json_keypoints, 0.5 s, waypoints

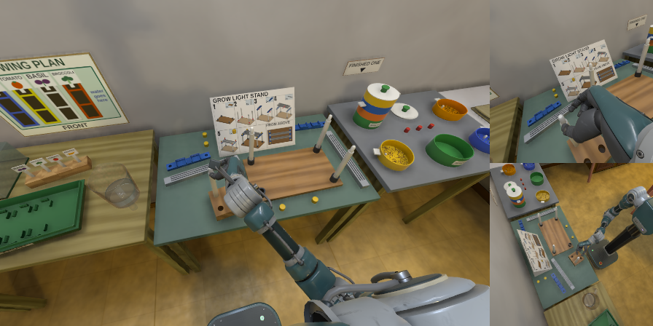R 540 -34 240, 52 56 -65, 73 -68 0, 15, tips 15 26 125, 16 68 125, 7 43 74, -10 40 66, -21 39 60. Base. Head -15 52. Camera 125 -22 797, 59 -16 -79, -26 -97 0
{"arm": {"points": [477.3, -101.0, 317.4, 527.3, -22.3, 239.9, 552.6, -45.9, 240.0], "thumb": [15.4, 26.1, 124.7], "index": [15.6, 68.0, 125.3], "middle": [6.7, 43.3, 73.5], "ring": [-9.9, 40.1, 66.2], "little": [-21.1, 38.7, 59.9]}, "base": [0.0, 0.0, 0.000], "head": [-0.261, 0.908]}

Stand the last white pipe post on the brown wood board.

{"arm": {"points": [484.3, -94.6, 305.2, 536.3, -17.8, 227.8, 556.1, -36.0, 227.8], "thumb": [15.4, 31.1, 124.2], "index": [15.6, 65.0, 124.8], "middle": [6.7, 43.4, 73.7], "ring": [-10.0, 40.3, 65.7], "little": [-21.1, 39.7, 58.9]}}
